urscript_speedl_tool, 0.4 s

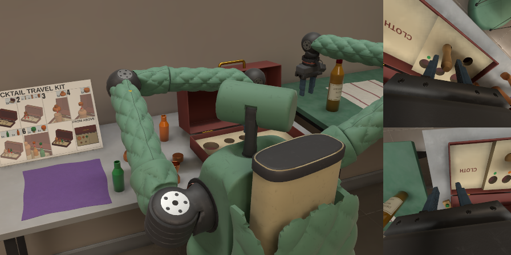R 480 717 1755, 0 100 0, -85 0 -53, 40. L 235 818 1614, -1 100 0, -71 0 -70, 41. Base. Camera 956, 0 45 89, 100 0 0

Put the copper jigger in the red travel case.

speedl(in_tool([0.001, 0.000, -0.001, 0.00, 0.00, 0.00]), a=5) # right
rq_move(161) # right
speedl(in_tool([-0.028, 0.111, -0.147, 0.00, 0.00, 0.00]), a=5) # left
rq_move(161) # left
set_base([0.000, 0.000, 0.000])
